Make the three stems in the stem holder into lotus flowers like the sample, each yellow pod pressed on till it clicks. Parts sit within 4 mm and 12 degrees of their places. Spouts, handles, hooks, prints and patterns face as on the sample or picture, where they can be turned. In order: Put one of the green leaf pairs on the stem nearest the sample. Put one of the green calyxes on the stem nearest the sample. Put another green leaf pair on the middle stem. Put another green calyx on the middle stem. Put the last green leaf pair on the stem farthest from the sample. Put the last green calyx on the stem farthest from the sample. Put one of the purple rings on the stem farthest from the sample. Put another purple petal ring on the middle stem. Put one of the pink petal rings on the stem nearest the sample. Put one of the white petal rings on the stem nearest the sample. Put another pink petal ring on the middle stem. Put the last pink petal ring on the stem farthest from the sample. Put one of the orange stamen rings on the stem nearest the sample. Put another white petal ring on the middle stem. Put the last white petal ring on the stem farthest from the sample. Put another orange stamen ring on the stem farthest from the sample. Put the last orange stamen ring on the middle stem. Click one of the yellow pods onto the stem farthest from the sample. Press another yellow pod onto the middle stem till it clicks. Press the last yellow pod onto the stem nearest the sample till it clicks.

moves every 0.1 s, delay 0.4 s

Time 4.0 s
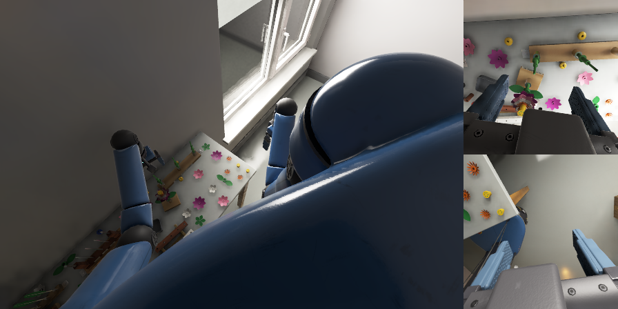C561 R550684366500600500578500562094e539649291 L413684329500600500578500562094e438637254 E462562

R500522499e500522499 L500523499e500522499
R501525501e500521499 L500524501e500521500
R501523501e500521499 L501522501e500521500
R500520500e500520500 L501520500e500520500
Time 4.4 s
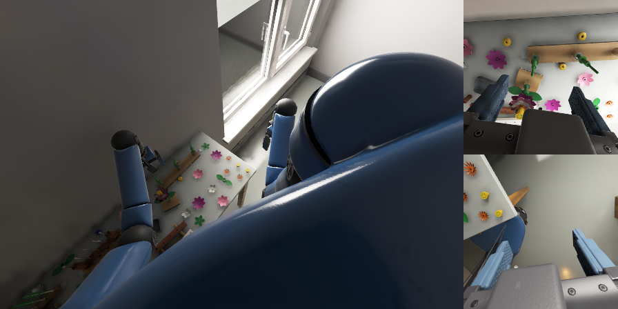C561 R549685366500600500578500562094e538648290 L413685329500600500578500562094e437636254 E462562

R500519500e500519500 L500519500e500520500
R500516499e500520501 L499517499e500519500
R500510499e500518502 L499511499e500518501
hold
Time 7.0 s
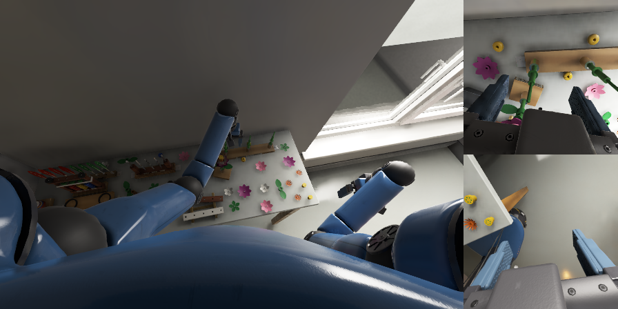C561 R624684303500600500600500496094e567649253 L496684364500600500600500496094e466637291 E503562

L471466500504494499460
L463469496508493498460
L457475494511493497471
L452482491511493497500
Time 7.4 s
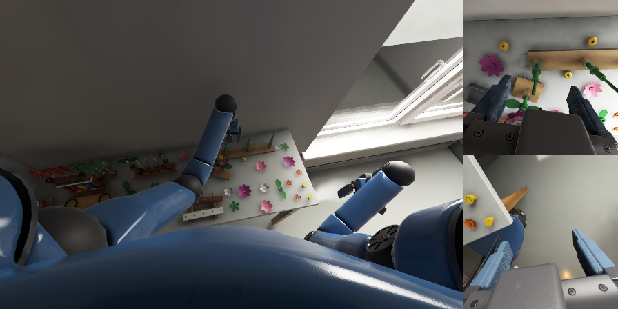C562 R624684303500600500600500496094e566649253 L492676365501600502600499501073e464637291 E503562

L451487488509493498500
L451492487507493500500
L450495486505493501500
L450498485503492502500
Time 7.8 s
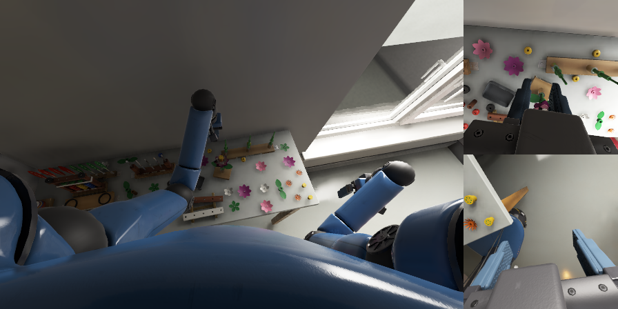C561 R624684303500600500600500496094e567649253 L474664362504599516599494511029e456643283 E503562

L450500483502492502500
L450502482501493502500
L450504482499493502500
L451507481498492502500
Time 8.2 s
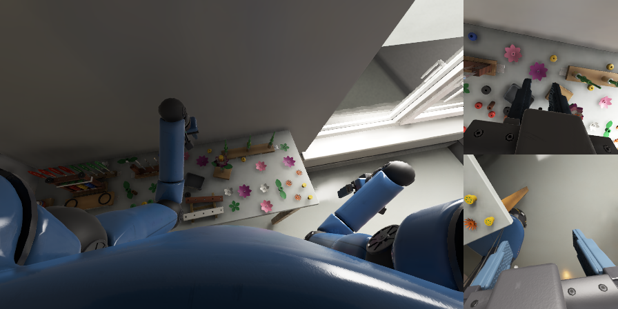C561 R624684303500600500600500496094e567649253 L452661355501597525597493522029e449647273 E503562

L452510480497492502500
L452511480496493502500
L452513480495493501500
L454515479494492500500
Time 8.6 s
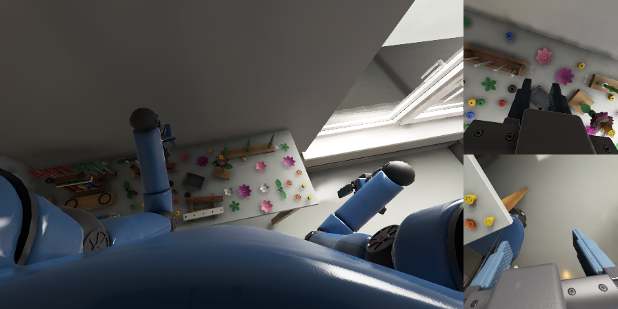C561 R624684303500600500600500496094e567649253 L432663348497597525595495531029e446648267 E503562

L455517479493492500500
L456520478493493499500
L458523478492493497500
L461526478491493495500
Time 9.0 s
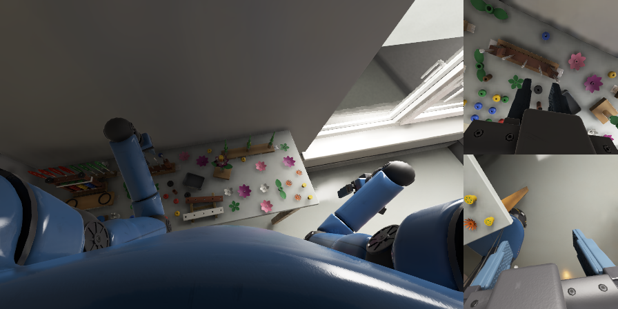C561 R624684303500600500600500496094e567649253 L411668339493598518591498542029e442649263 E503562

L464529478492493495500
L467533479495493497500
L471537481498493500500
L478539483500493501500
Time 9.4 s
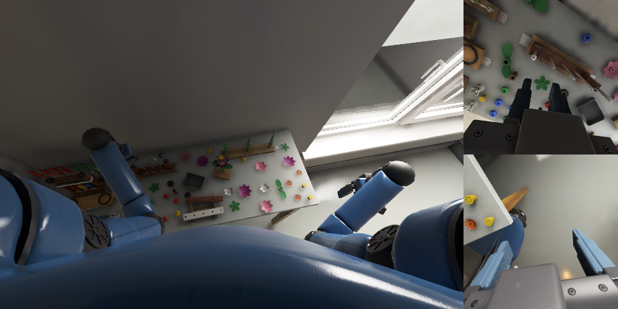C561 R624684303500600500600500496094e567649253 L390679327498600505585500553029e436648264 E503562

L486539486500494501500
L493533490500495501500
L498524494500497500500
L500512497
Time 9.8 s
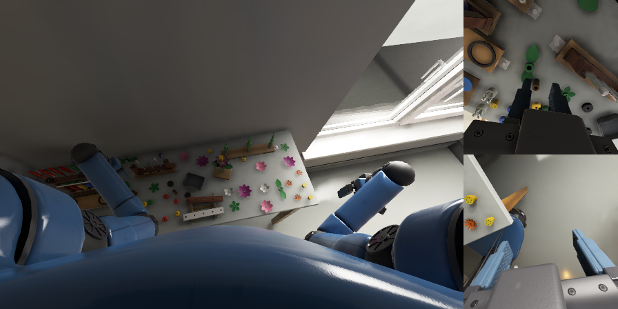C561 R624684303500600500600500496094e567649253 L377695318500600500578500562029e433648262 E503562

hold
L500499500500499501500
hold
L500500501500500500500
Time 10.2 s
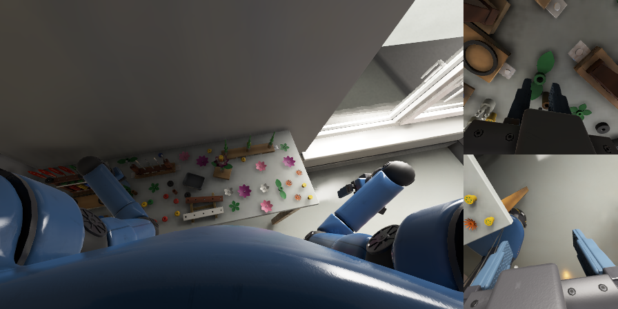C561 R624684303500600500600500496094e567649253 L375706315501600500575500566029e434648261 E503562

hold
hold
L500511500
L499522499
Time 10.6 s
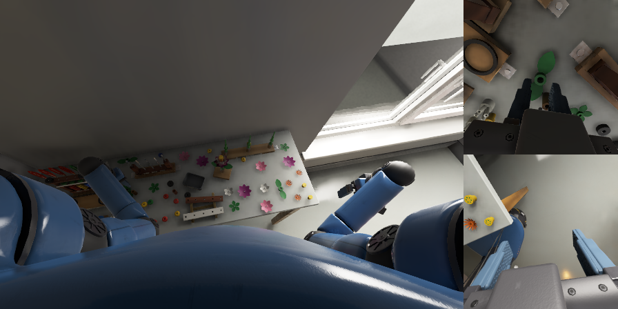C561 R624684303500600500600500496094e567649253 L375706315500600500575500567029e434648261 E503562

L500520499
L500511500
L500505500
hold
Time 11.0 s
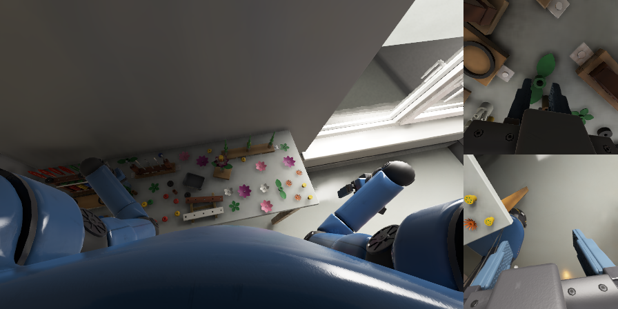C561 R624684303500600500600500496094e567649253 L375711315500600500575500566029e434648261 E503562

hold
hold
L500499500500500500489
hold
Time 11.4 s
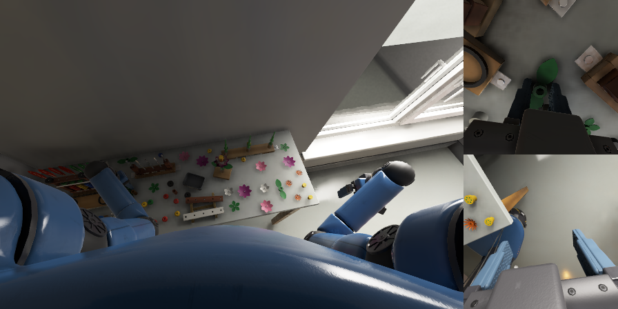C561 R624684303500600500600500496094e567649253 L375715315500600500575500567029e433648261 E503562

L500500500
hold
L500495500
L500483500
L506471500500499500500
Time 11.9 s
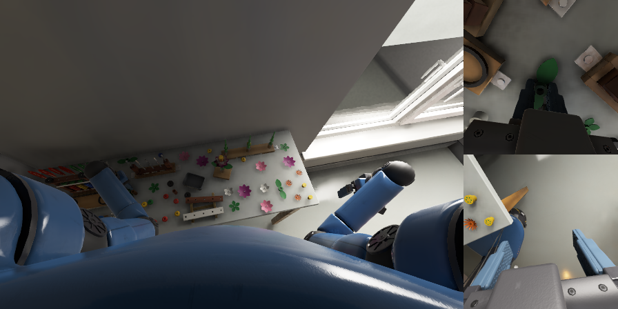C561 R624684303500600500600500496094e567649253 L375714315500600500575500567020e433648261 E503562

L516462500500497500500
L528462503500493500500
L540469507500489500500
L546475511500486500500
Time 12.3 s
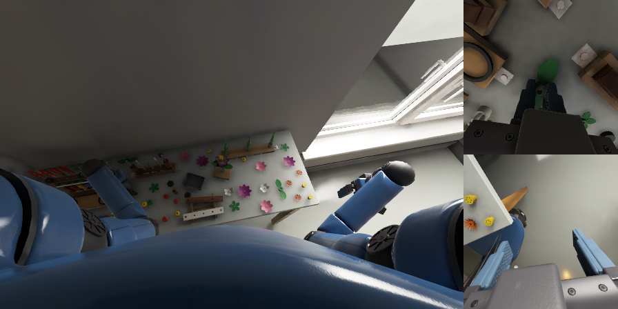C562 R624684303500600500600500496094e567649253 L376707315500600500574500567019e435648260 E503562

L548480514500485499500
L550483515500485499500
L550484516500486499500
L550485517501486499500
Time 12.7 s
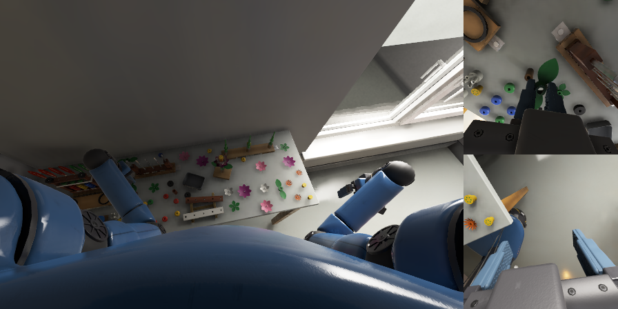C561 R624684303500600500600500496094e567649253 L392693318499600500563500578019e441649257 E503562

L550486518502485500500
L551487519503485500500
L551488520505485499500
L551489521505485498500
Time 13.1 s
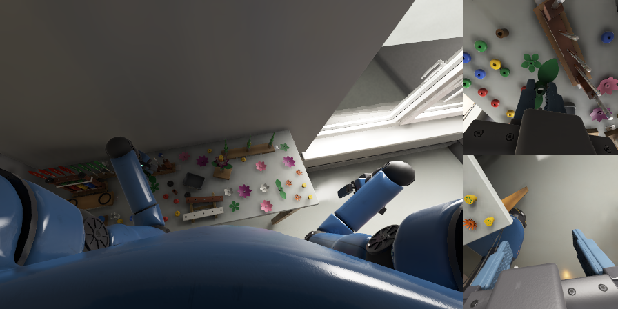C561 R624684303500600500600500496094e567649253 L411686325499600500547500588019e444650255 E503562

L550490521504485498500
L550490522503486497500
L551491523502486497500
L551492523501485497500
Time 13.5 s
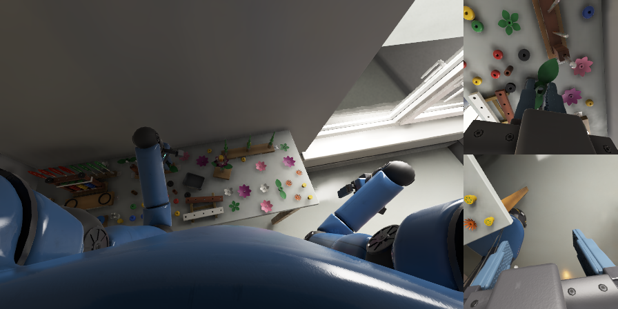C561 R624684303500600500600500496094e567649253 L436680335499600506523494597019e447650257 E503562

L550492523501485496500
L550493524499485497500
L549494525498486498500
L547495525497486498500
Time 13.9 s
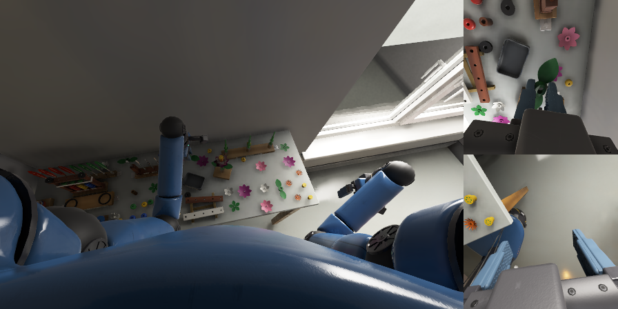C561 R624684303500600500600500496094e567649253 L458676345500600509501491600019e450648266 E503562

L545496524495486499500
L538497521495488500500
L527498516496492501500
L516499510498495501500
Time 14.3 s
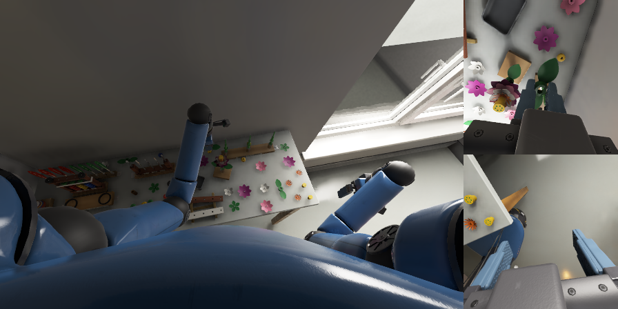C561 R624684303500600500600500496094e567649253 L480673356501600506478494597019e458643280 E503562

hold
hold
hold
L500500500
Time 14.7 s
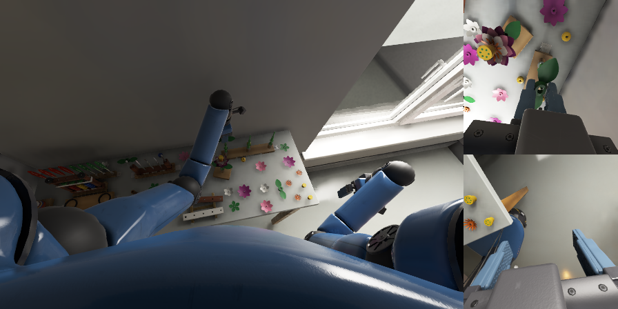C562 R624684303500600500600500496094e566649252 L492672363499600500466500594019e464638290 E503562

L501501501500499499500
L501503501500496499500
L500505501500496500500
L500506500500498500500
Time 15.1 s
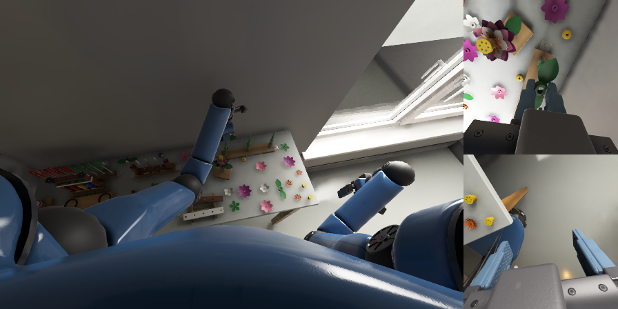C561 R624684303500600500600500496094e567649253 L493672364500600500465500594019e466637292 E503562

L500512500
L500523500
L500526500
L500521500
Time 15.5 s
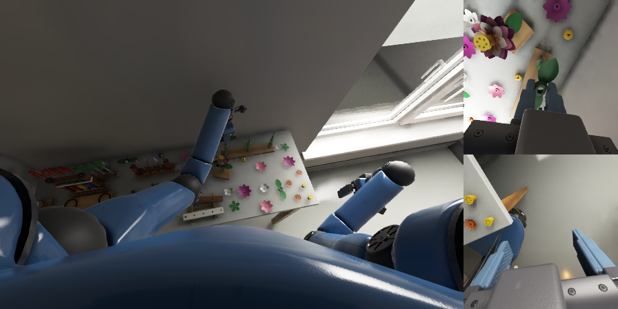C562 R624684303500600500600500496094e567649253 L493674364500600500461500592019e465637292 E503562

L500518500
L500521499
L500520499
L500515500
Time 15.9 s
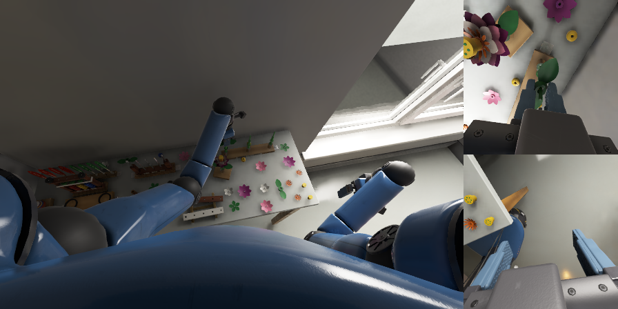C561 R624684303500600500600500496094e567649253 L493684364500600500461500592019e465638290 E503562

L500508500
L499503500
hold
L500500500
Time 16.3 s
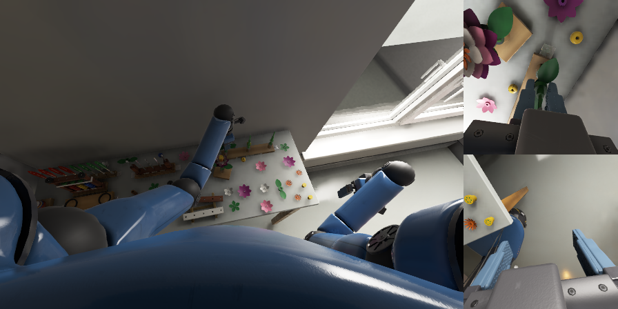C561 R624684303500600500600500496094e567649253 L493692364500600500461500592020e464638289 E503562

hold
L500500500500500500537
hold
hold
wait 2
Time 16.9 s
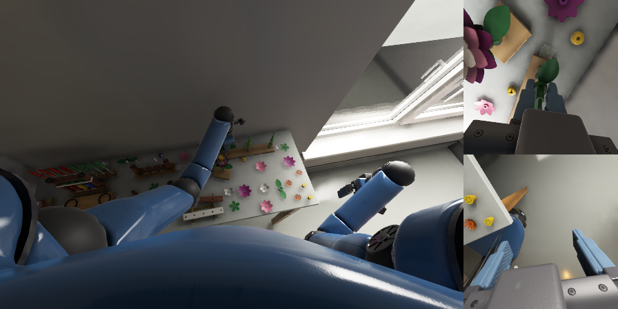C561 R624684303500600500600500496094e567649253 L493693364500600500461500592020e464638289 E503562

hold
hold
hold
L500494499
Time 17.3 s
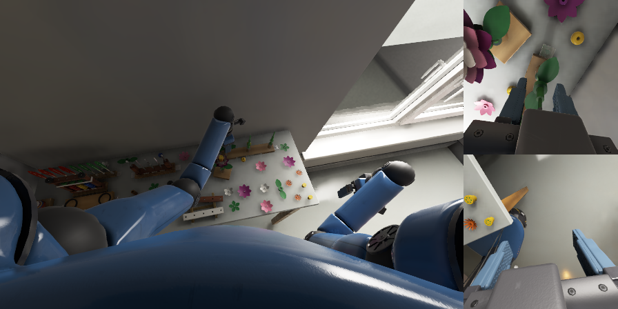C561 R624684303500600500600500496094e567649253 L493693364500600500461500592056e464638289 E503562

L500483499
L496471498500502500500
L489461495500504500500
L480460490502505499500
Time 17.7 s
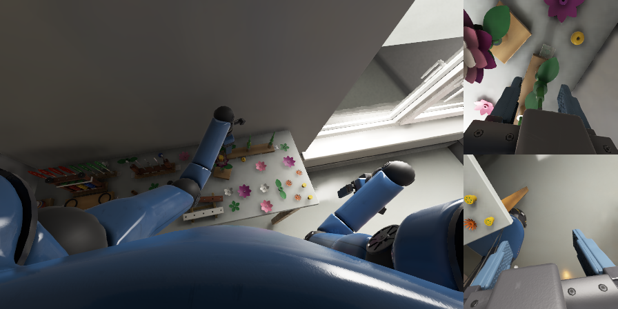C561 R624684303500600500600500496094e567649253 L493693364500600500461500592057e464638289 E503562

L471465487506505498500
L463473483509505498500
L457483480510505499500
L455493478507505500500
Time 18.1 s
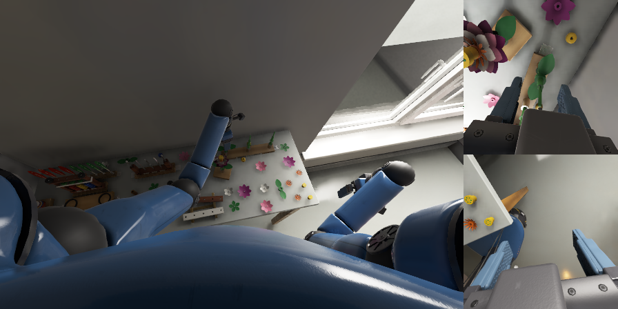C562 R624684303500600500600500496094e567649253 L489679362501600501464499593057e462640287 E503562

L454500477504505501500
L453506477501505503500
L454511477499504504500
L455515477497504503500
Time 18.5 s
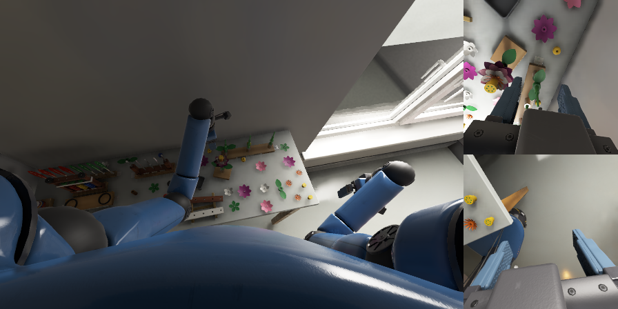C561 R624684303500600500600500496094e567649253 L475669356504599513471488595057e456645277 E503562

L455518477495505503500
L456520476494505503500
L458522476492505502500
L459525478492505501500
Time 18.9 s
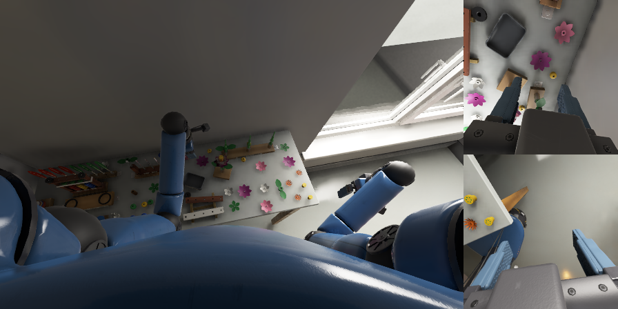C561 R624684303500600500600500496094e567649253 L455671345502599516478485596057e449649264 E503562

L460527479493505500500
L462529479496505500500
L463531480498505500500
L465532482499505501500
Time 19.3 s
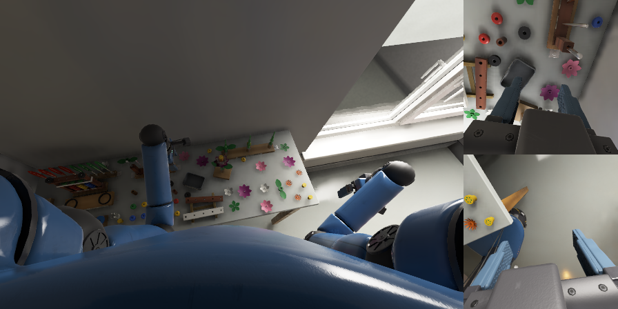C561 R624684303500600500600500496094e567649253 L436680334500600507486493599057e447650257 E503562

L468532484500505501500
L474529486500504501500
L482523490500503501500
L489514495
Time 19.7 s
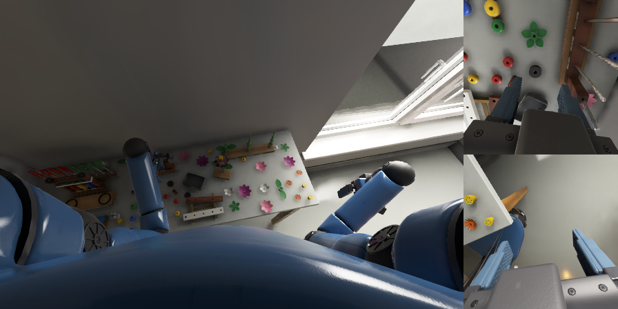C561 R624684303500600500600500496094e567649253 L417694324501600500495500600057e447650251 E503562

hold
L499500500
hold
hold
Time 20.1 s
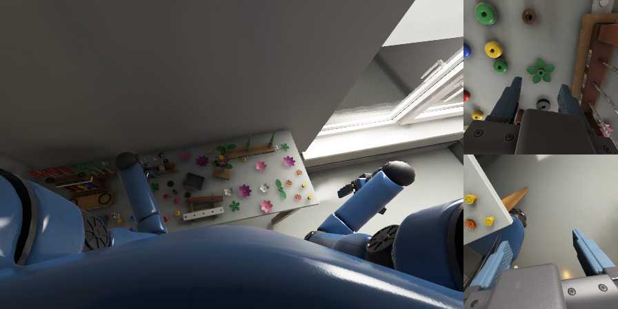C561 R624684303500600500600500496094e567649253 L407706318501600500500500600057e447650250 E503562

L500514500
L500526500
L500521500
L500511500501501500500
